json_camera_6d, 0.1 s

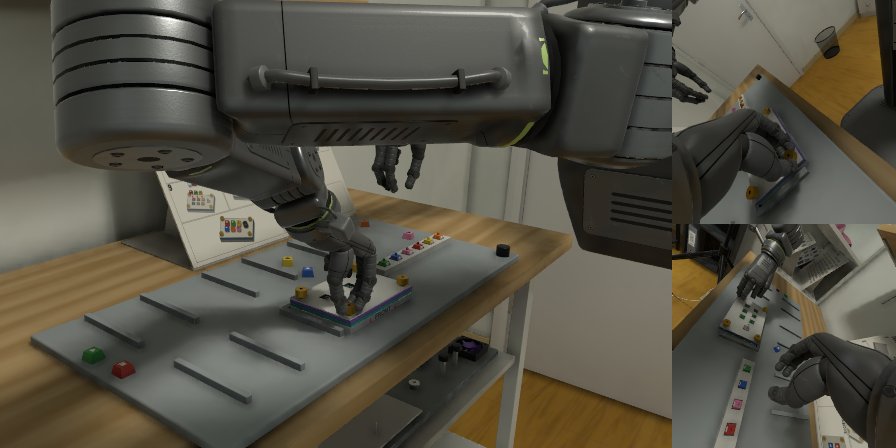R 99 -63 955, -3 95 30, -85 13 -51, 21, tips 12 22 105, 20 56 105, 5 56 105, -8 34 56, -18 33 50. L 16 95 745, -3 95 30, -68 20 -71, 8, tips 12 -27 104, 20 -48 105, 6 -48 105, -8 -34 55, -18 -33 49. Base. Camera 361, 3 -95 -30
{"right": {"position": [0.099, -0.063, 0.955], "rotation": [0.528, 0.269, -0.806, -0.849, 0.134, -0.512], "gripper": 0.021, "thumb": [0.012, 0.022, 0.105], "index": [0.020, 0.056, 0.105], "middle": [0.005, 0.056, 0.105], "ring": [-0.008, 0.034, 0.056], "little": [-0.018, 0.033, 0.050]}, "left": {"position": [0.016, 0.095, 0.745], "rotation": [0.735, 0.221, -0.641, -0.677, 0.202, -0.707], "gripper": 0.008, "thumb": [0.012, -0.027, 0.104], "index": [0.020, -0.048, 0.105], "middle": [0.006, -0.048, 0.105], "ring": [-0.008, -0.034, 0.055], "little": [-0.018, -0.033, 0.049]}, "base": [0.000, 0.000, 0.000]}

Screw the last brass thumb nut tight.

{"right": {"position": [0.099, -0.063, 0.955], "rotation": [0.528, 0.269, -0.806, -0.849, 0.134, -0.512], "gripper": 0.021, "thumb": [0.012, 0.022, 0.105], "index": [0.020, 0.056, 0.105], "middle": [0.005, 0.056, 0.105], "ring": [-0.008, 0.034, 0.056], "little": [-0.018, 0.033, 0.050]}, "left": {"position": [0.016, 0.095, 0.745], "rotation": [0.735, 0.221, -0.641, -0.677, 0.202, -0.707], "gripper": 0.000, "thumb": [0.011, -0.038, 0.101], "index": [0.020, -0.041, 0.103], "middle": [0.007, -0.045, 0.103], "ring": [-0.008, -0.034, 0.055], "little": [-0.017, -0.033, 0.048]}, "base": [0.000, 0.000, 0.000]}
